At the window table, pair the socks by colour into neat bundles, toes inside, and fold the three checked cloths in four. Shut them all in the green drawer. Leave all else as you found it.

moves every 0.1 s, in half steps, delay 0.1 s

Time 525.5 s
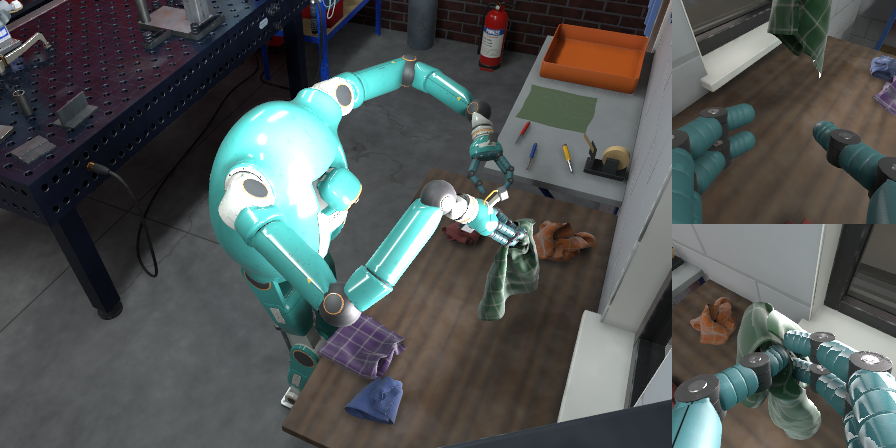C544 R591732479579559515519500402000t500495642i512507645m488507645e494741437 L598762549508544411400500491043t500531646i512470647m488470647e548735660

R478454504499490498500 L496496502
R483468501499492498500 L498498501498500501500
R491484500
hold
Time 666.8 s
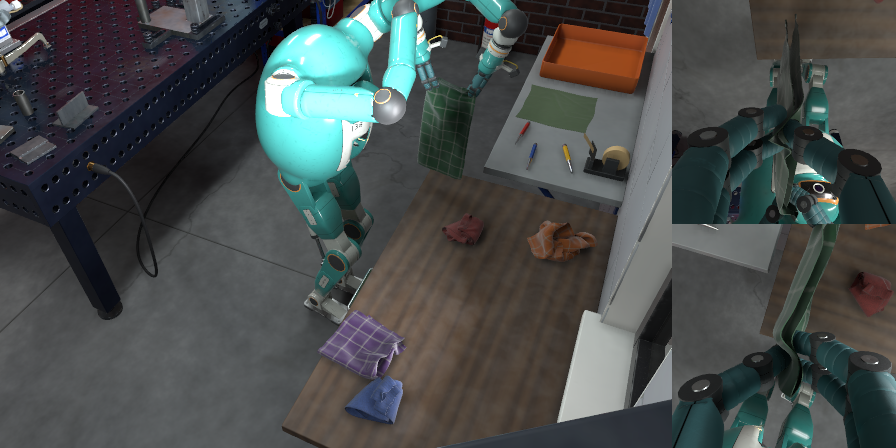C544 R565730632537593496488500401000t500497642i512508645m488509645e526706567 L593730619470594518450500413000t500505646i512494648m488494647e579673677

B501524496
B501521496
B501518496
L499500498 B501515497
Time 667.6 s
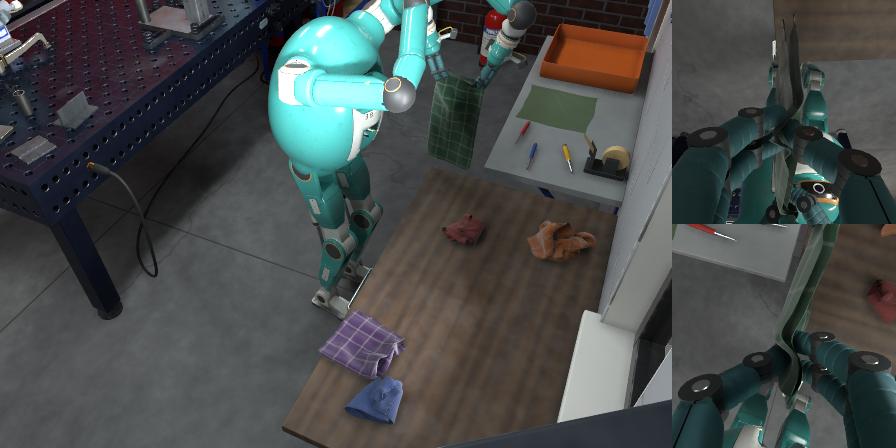C544 R573730643537593495486500401000t500497642i512508645m488509645e533706580 L600730630470594518448500414000t500505646i512494648m488494647e589673688

hold
hold
hold
hold
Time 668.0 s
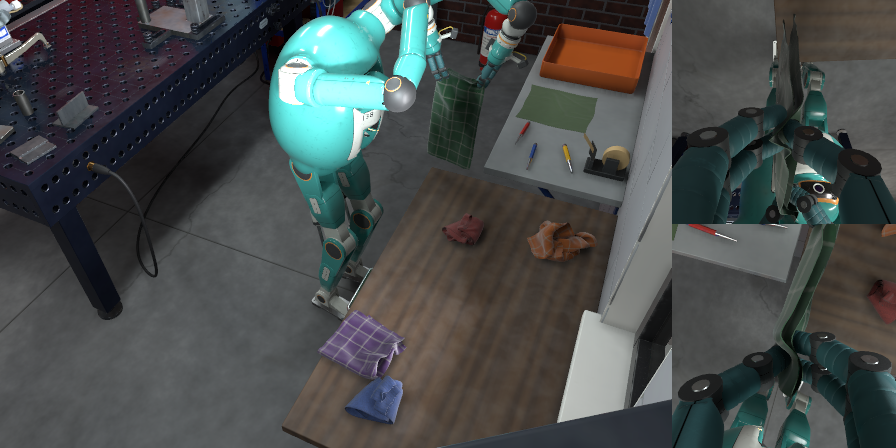C544 R573730643537593495486500401000t500497642i512508645m488509645e534706580 L601730630470594518448500414000t500505646i512494648m488494647e590673689

hold
hold
E500509
E500533
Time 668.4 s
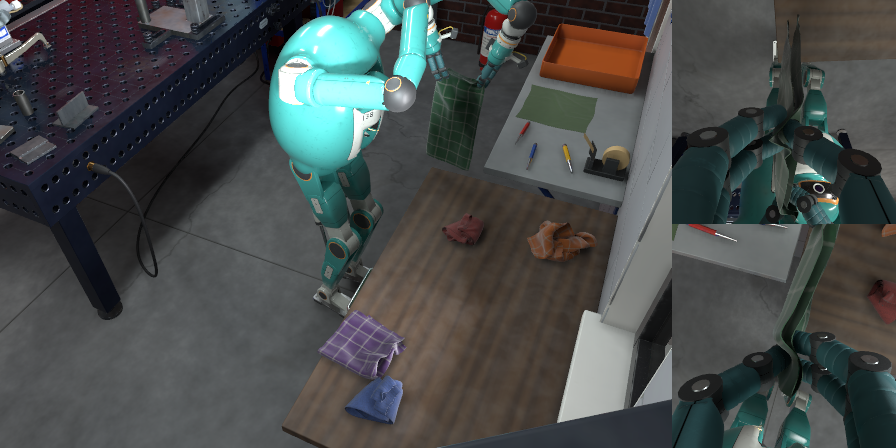C544 R573730643537593495486500401000t500497642i512508645m488509645e534706580 L601730630470594518448500414000t500505646i512494648m488494647e590673689

R500500500 E500563
E500585
E500588
E500568
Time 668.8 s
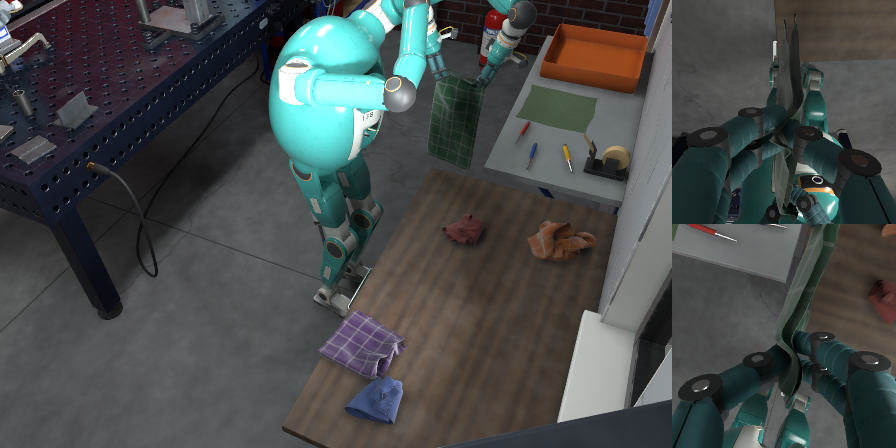C544 R573730643537593495486500401000t500497642i512508645m488509645e534706580 L601730630470594518448500414000t500505646i512494648m488494647e590673689

hold
hold
hold
hold
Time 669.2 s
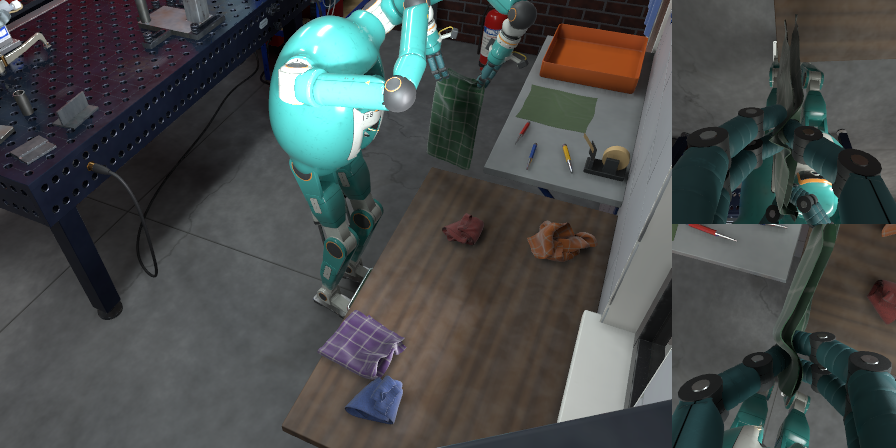C544 R573730643537593495486500401000t500497642i512508645m488509645e534706580 L601730630471594518448500414000t500505646i512494648m488494647e590673689

hold
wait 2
R502506503e499498498 L504508502
R506516505e498494497 L509516506501500502500
R511524509502498499500e495492493 L514526510
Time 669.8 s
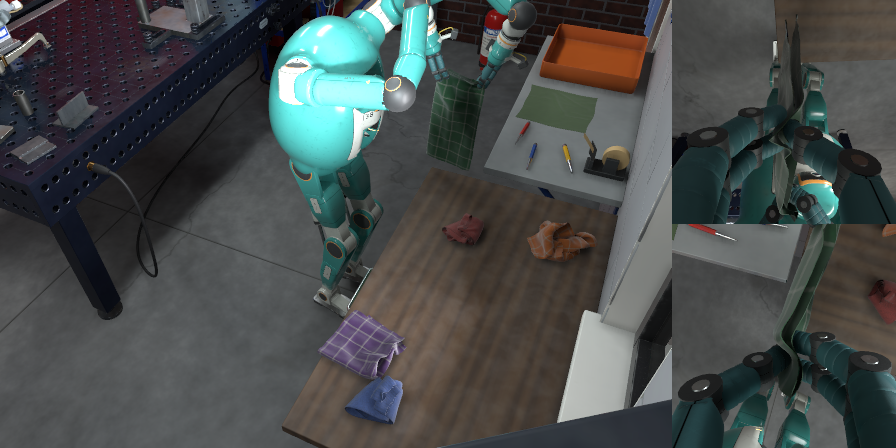C544 R573731644537593495486500401000t500497642i512508645m488509645e533706580 L601731631470594518448500415000t500505646i512494648m488494647e590673689

R515530511e494490495 L517532510499498503500
R513532513503498498500e495490496 L518532512
R513534513e499502498 L516534513499500503500
R513536513504498499500e506516501 L517536510
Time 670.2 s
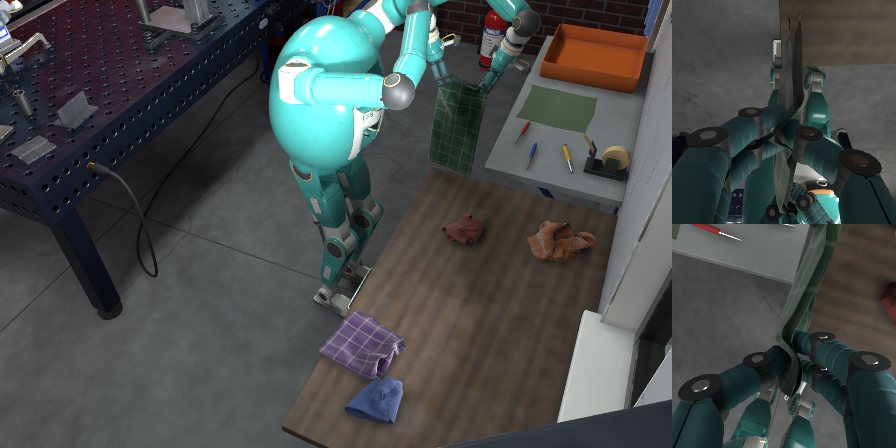C544 R576738646538592497487502401000t500497642i512508645m488509645e532703579 L604738633468593518449499414000t500505646i512494648m488494647e593676691

R514532510e506520501 L516532509
R509530506502498499500 L511530505500498500500
R502526503503498498500 L506526501t500484492i500516493m500512495
R501526502 L503528501500500500500t500486493i500514494m500510496
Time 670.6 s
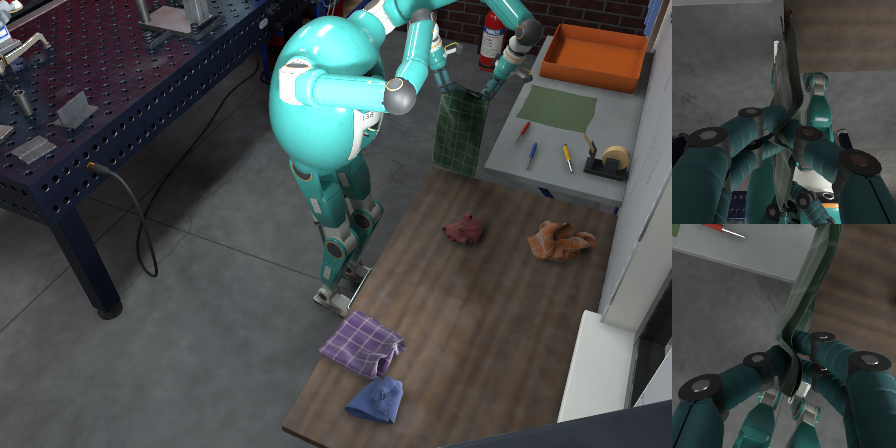C544 R579745648539592499488504401000t500497642i512508645m488509645e534707580 L607745635467593518449499414000t500505646i512494648m488494647e595679692

R502526499503500498500t500516491 L503526501t500485492i500515493m500511495
R499524496 L502524496t500483491i500516492m500513494
R496520491502500499500 L499520491498500501500t500486493i500514494m500510495
R493514483 L495512482e506520491
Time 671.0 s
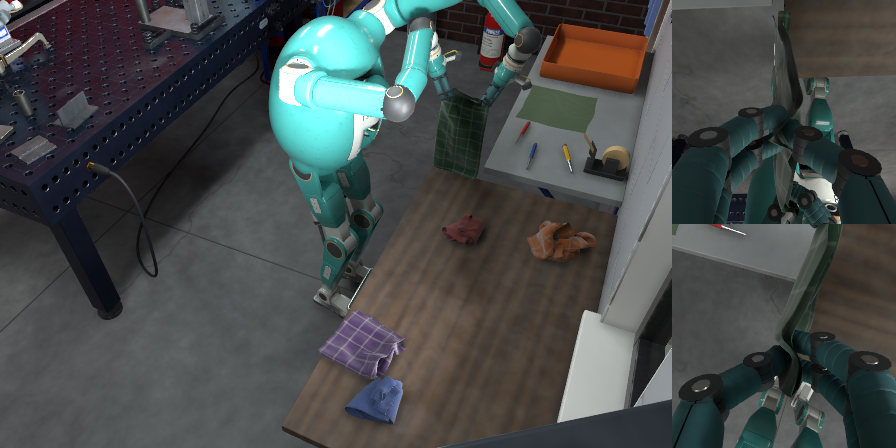C544 R579750647540592501488506401000t500497642i512508645m488509645e533712578 L607750635467593518449499414000t500505646i512494648m488494647e597682692

R489508476503500501500m500484492 L489506474497500502500e504520488
R487504470 L488506472497500502500t500485492i500515493m500511495
R487502470 L490504471496500501500t500486493i500514494m500510496
R487504470 L488504472496500501500
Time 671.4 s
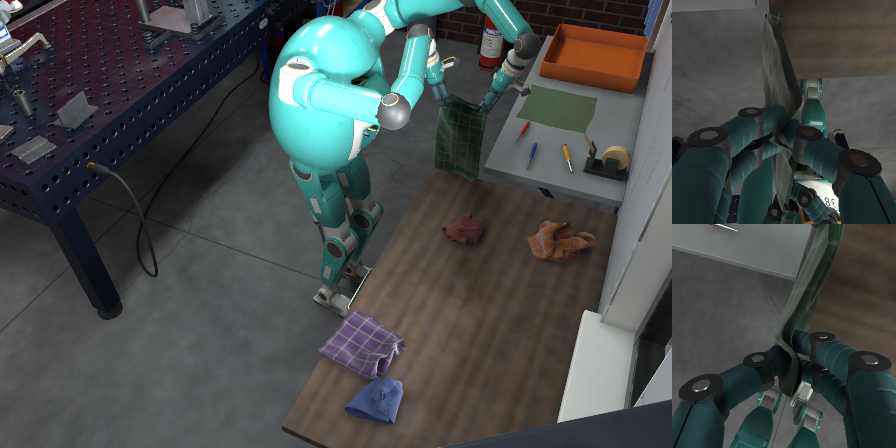C544 R577752642540592502488508401000t500497642i512508645m488509645e530714573 L605752629466593516449496414000t500505646i512494648m488494647e597685689

R486506473500500500500 L488506472
R488506472502500499500 L490506471497500502500m500510495
R488504472 L488504472497500502500
R489502476 L491502477496500501500t500485492i500515493m500511495
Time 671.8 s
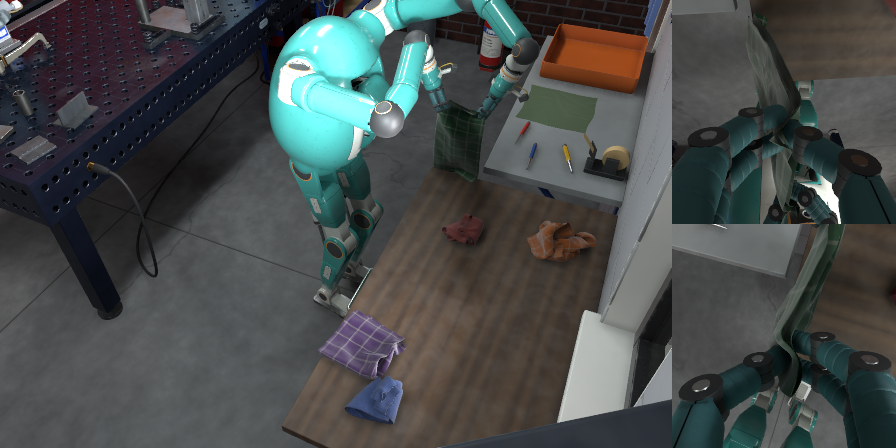C544 R574753635541591503488508401000t500497642i512508645m488509645e525716567 L603753623465593514449493414000t500505646i512494648m488494647e596688684

R493502486 L494502485t500486493i500514494m500510495
R497502492 L497502492
R499500498 Lt500484492i500516493m500512495
Lt500486493i500514494m500510496
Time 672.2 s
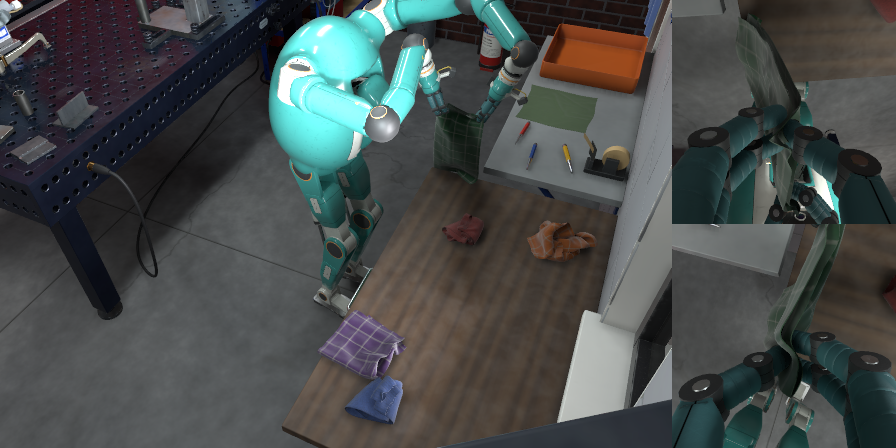C544 R573754632541591503488508401000t500497642i512508645m488509645e522717564 L601753620465593512449492415000t500505646i512494648m488494647e595689682

hold
Lm500510495
hold
R499496498 L501496497
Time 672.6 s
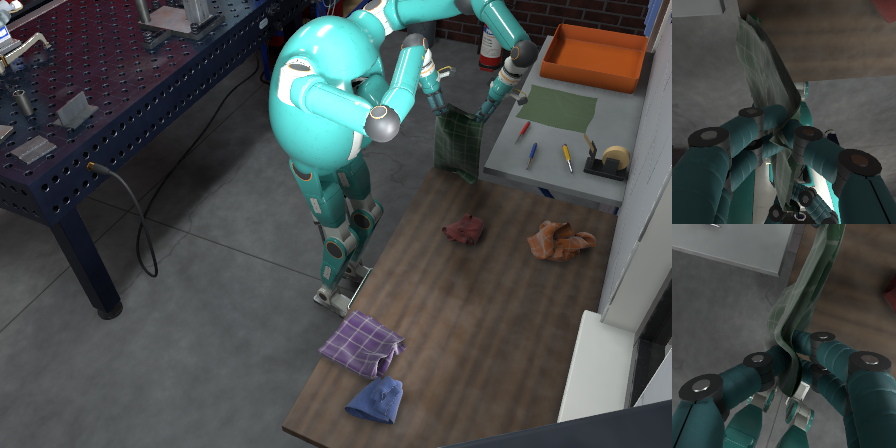C544 R573753633541591503488508401000t500497642i512508645m488509645e522717564 L601753620465593512449492414000t500505646i512494649m488494647e595689682

R497492495 L498492494
R494486492 L496488491t500485492i500515493m500511495
R494484487 L495484489t500483491i500516492m500513494
R494482487 L494482487t500480489i500518491m500515493
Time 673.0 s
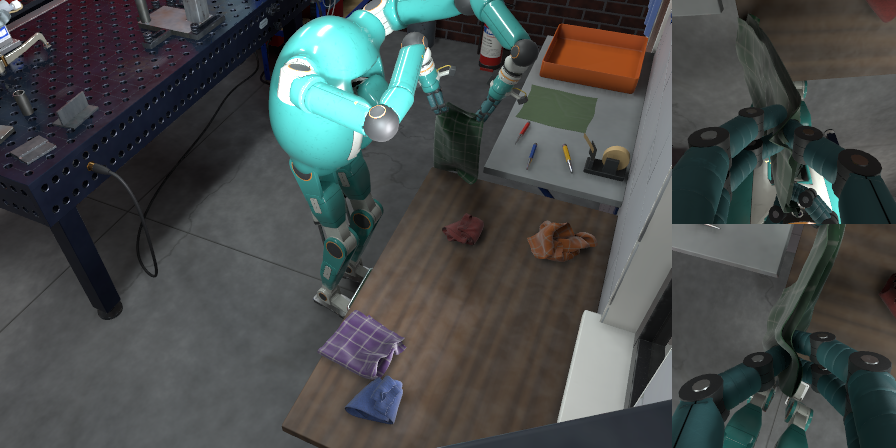C544 R573751631541591503488508401000t500497642i512508645m488509645e521716563 L601752618465593512449492414000t500505646i512494648m488494647e595688681

R492484488 L494484487t500478488i500520490m500516492
R493492486 L494490485498500501500t500483491i500516492m500513494
R491500484 L493500483t500485492i500514493m500511495
R490506482 L493508483497500502500t500483491i500516492m500513494
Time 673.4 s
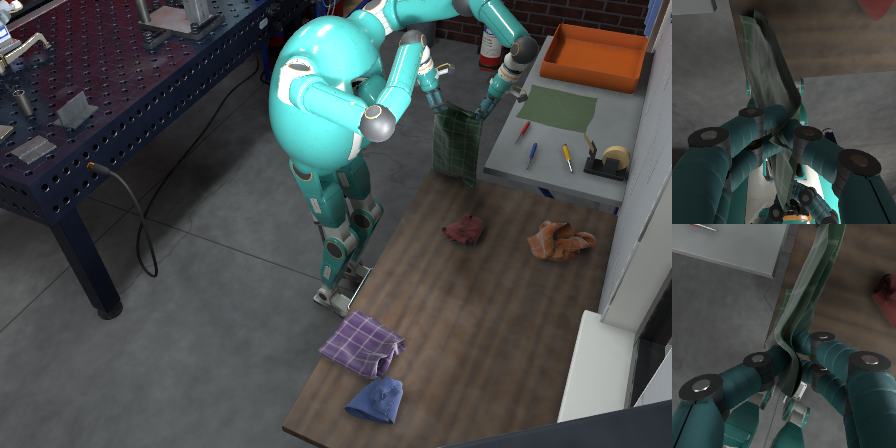C544 R571749628541591503488508401000t500497642i512508645m488509645e519715561 L599749615464593512449491415000t500504646i512494648m488494647e593688678

R491506484 L493508486t500486493i500513494m500510495e504514495
R494506487 L494506487497500502500t500484492i500515493m500512495
R494504492 L496504491t500485492m500511495
R497502495 L498502494t500486493i500514494m500510495
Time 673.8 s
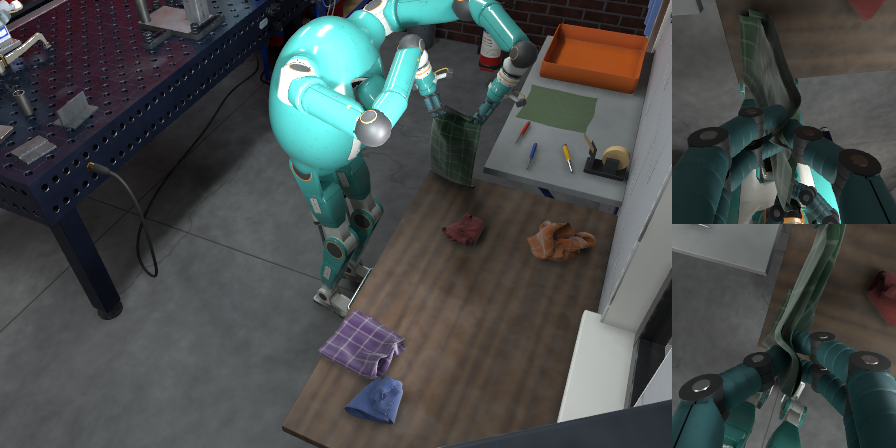C544 R570750625540591503488508401000t500497642i512508645m488509645e516716558 L598750612463592510449489415000t500504646i512494648m488494647e593691676

hold
hold
Lt500485492i500515493m500511495
Lt500483491i500517492m500513494
